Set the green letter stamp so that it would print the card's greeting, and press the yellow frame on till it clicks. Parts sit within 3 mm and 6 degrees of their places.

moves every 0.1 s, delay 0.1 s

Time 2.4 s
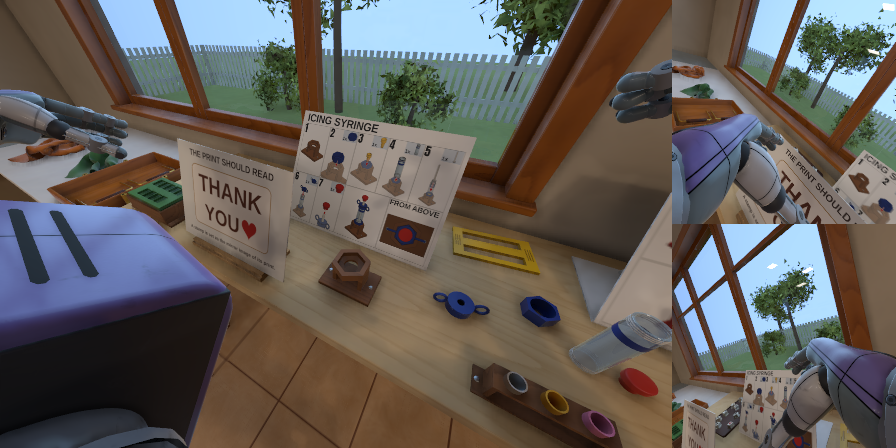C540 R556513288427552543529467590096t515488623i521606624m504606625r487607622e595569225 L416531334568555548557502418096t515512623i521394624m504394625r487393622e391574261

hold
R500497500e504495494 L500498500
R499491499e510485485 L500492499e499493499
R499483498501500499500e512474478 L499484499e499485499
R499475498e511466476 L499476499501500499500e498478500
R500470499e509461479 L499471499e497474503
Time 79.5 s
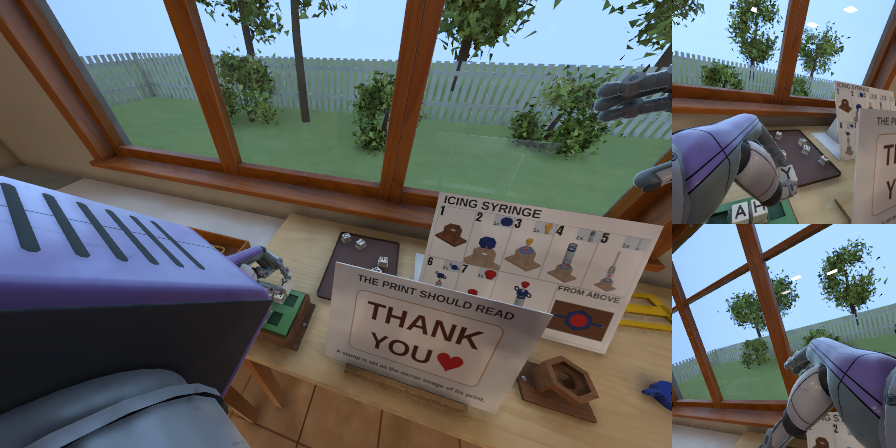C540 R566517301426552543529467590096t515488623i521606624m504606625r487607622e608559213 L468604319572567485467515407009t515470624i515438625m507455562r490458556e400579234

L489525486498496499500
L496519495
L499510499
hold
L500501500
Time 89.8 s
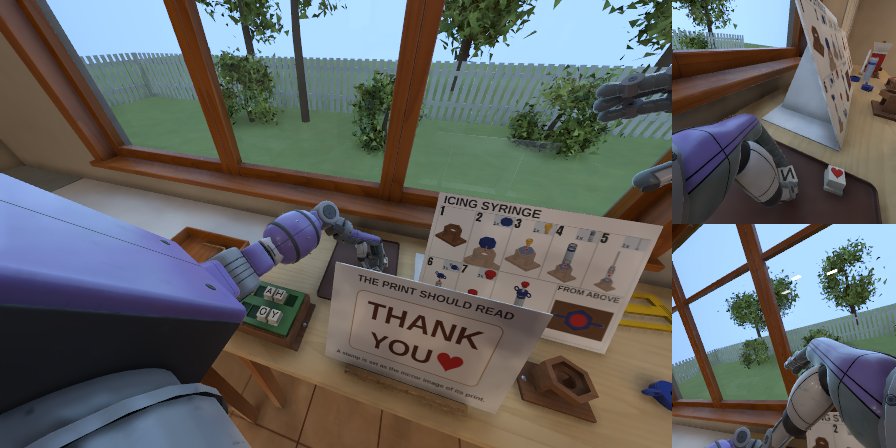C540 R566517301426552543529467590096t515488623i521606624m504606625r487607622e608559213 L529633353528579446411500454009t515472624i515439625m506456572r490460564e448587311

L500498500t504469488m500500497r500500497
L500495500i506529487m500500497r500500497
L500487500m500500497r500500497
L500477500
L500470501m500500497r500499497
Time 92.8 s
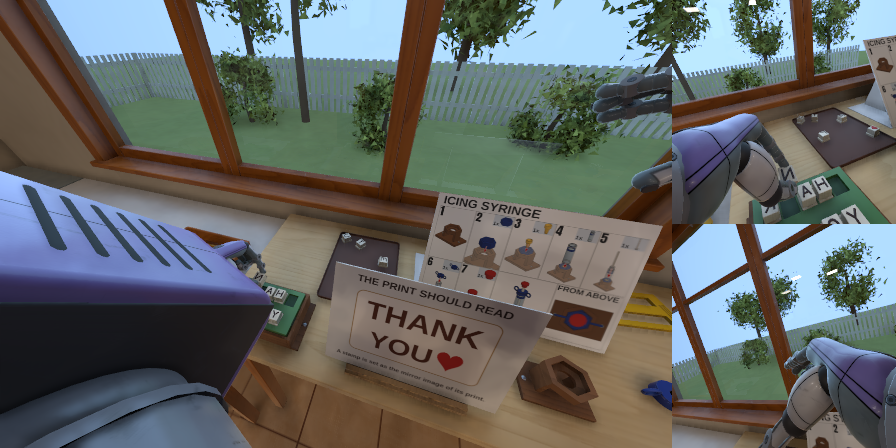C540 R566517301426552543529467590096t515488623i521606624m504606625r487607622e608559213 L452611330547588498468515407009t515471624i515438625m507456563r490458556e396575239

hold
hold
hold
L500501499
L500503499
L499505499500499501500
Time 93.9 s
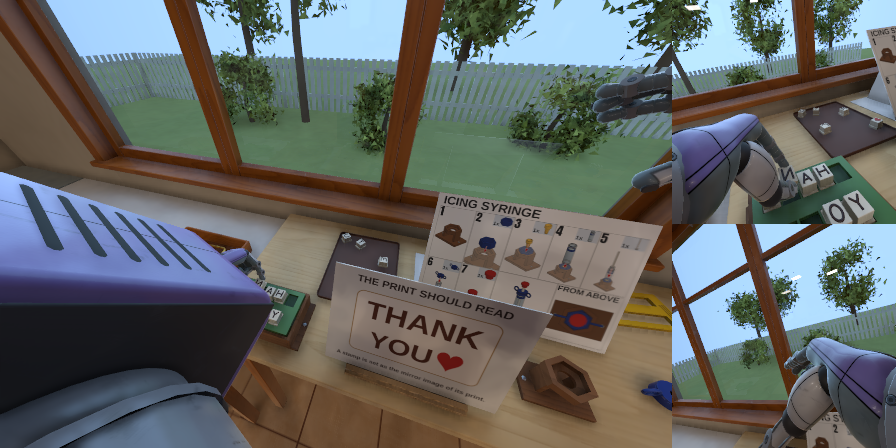C540 R566517301426552543529467590096t515488623i521606624m504606625r487607622e608559213 L451616329546589499469515406009t515471624i515438625m507456563r490458556e397577237

L500506500
L500506500
L500505500
L500505500
L500503499
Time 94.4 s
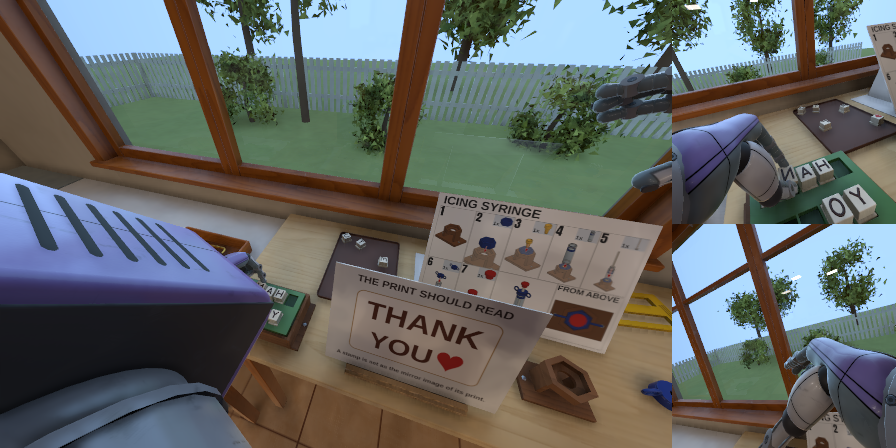C540 R566517301426552543529467590096t515488623i521606624m504606625r487607622e608559213 L451619329546589499469515406009t515471624i515438625m507456563r490458556e398578237

L501502498
L502500497
L502500497500500499500
L500502499495500496500
L498504502489500493500
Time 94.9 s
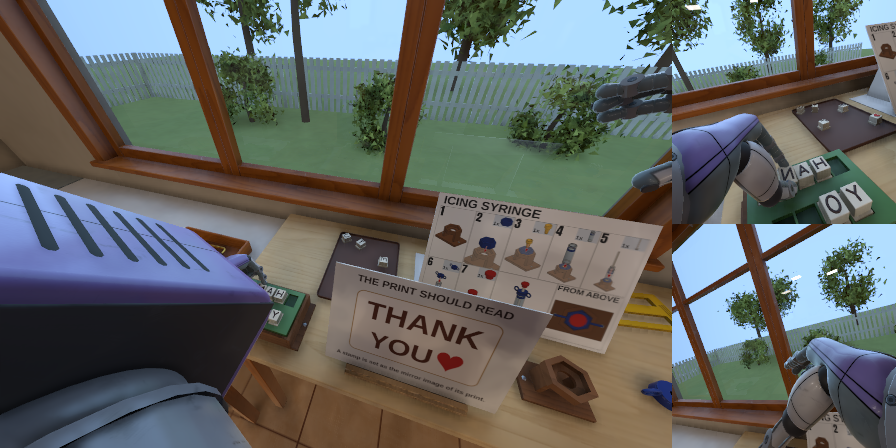C540 R566517301426552543529467590096t515488623i521606624m504606625r487607622e608559213 L452619328547588498469515406009t515471624i515438625m507456563r490458556e399578236

L497506505486500491500
L497506505486500491500
L498504504491500494500
L499502502496500497500
L500501501
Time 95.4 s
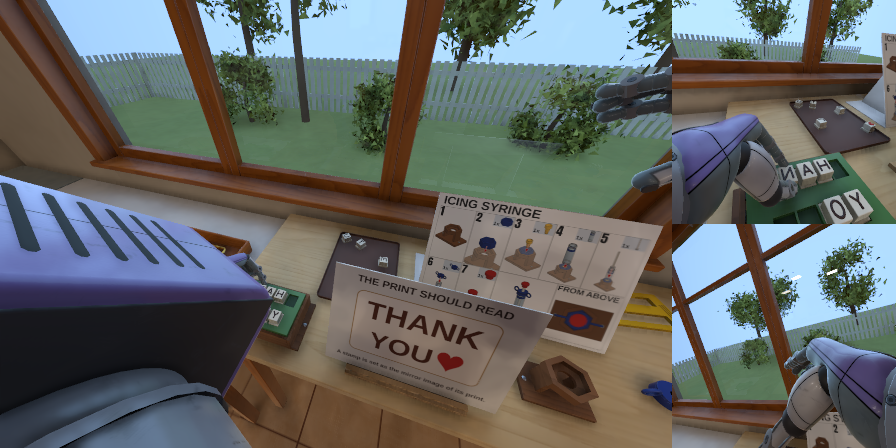C540 R566517301426552543529467590096t515488623i521606624m504606625r487607622e608559213 L451621330558580482470500405009t515471624i515438625m507456563r490458556e397578244

L500501501
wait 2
Lt501481494i503519493
Lt500497499i500503499
Lt500501500i500499500
Lt500501500i500499500
Lt500501500i500498500
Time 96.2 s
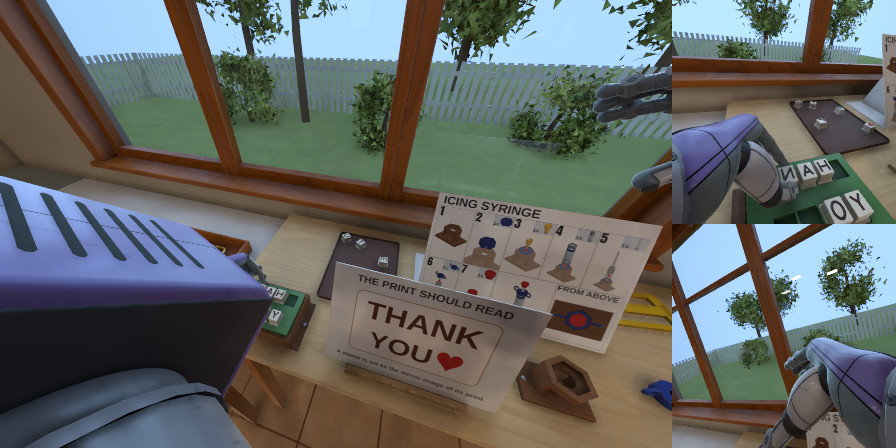C540 R566517301426552543529467590096t515488623i521606624m504606625r487607622e608559213 L451621330558579482470500405012t515473624i515436626m507456563r490458556e396578245

Lt500502500i500498500
Lt500506500i500493500m500500502r500501503
Lt500505500i500494500m500501504r500501505
Lt500502500m500500507r500502506
Lt500499500i500499500m500500506r500501506
L500499500m499500506
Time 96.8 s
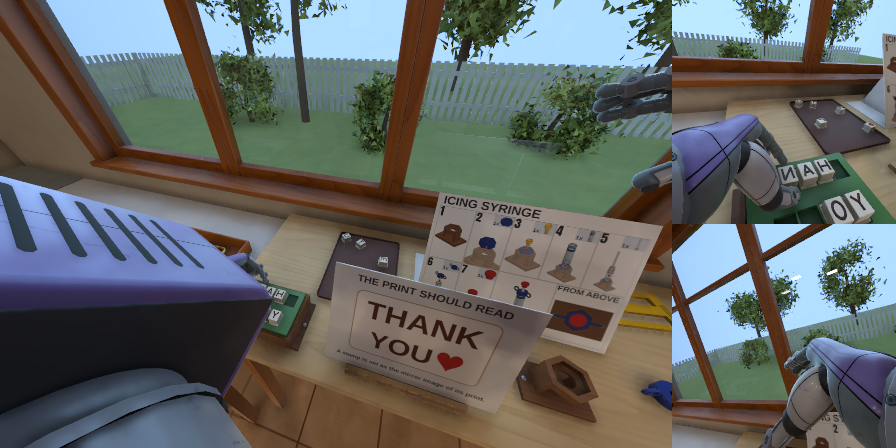C540 R566517301426552543529467590096t515488623i521606624m504606625r487607622e608559213 L451621330558579482470500405020t515478624i515429626m507456567r490459561e397578245

L500496500m499500502r500500503
L499491500m500500502
L498486499m500500502
L493483498
L485482496
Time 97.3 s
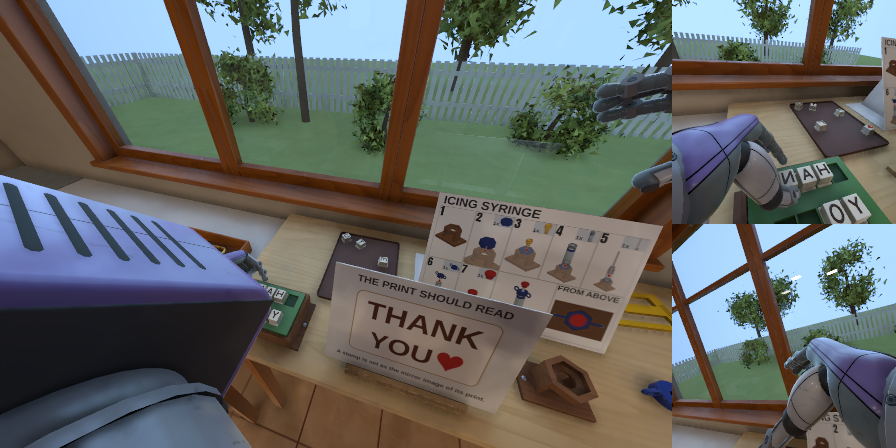C540 R566517301426552543529467590096t515488623i521606624m504606625r487607622e608559213 L451618330558579482470500405019t515477624i515429626m506457573r490460566e396577244

L480483495m500500501
L480485495
L485489496
hold
hold
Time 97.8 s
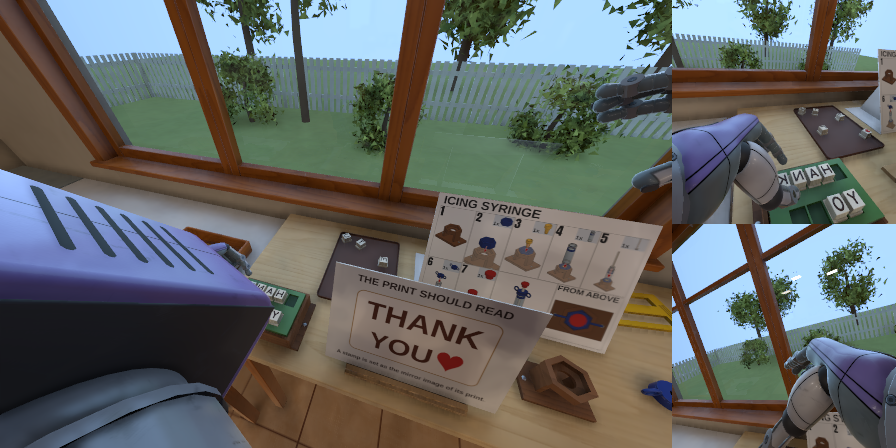C540 R566517301426552543529467590096t515488623i521606624m504606625r487607622e608559213 L442610328558579482470500405019t515477624i515429626m506457574r490460566e394573241

L500500500
hold
L502497502
L507491506502501499500
L515487513505503498500
L527492522508505497500
